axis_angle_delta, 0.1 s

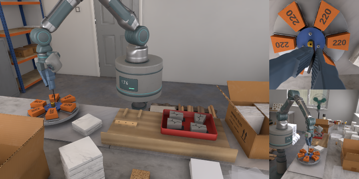R 604 -186 965, 1 2 -100, 2 100 2, 4. Base. Camera 1157 610 1353, -79 -44 -42, -49 87 -1

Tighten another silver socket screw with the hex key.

position: -0.7 -0.3 0.0; rotation: -0.01 0.01 1.00 29.5; gripper: 0.0
base: 0.0 0.0 0.0
